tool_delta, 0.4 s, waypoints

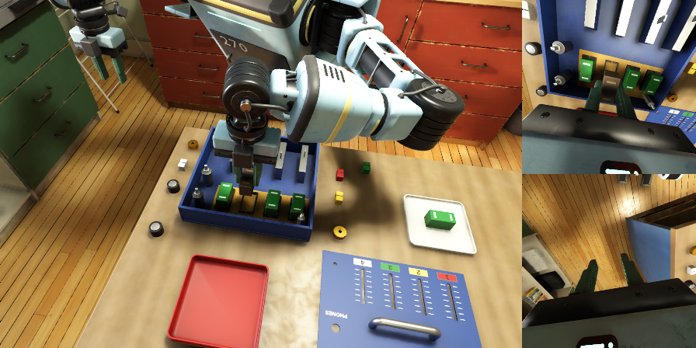R -372 471 731, 1 100 0, 96 -1 -27, 42. L -16 488 410, 0 100 1, 98 1 -18, 25. Base. Camera 1420, 2 76 65, 100 -2 0

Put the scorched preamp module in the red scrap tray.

R500500500500500500500 L446504470500500500476 B500500500
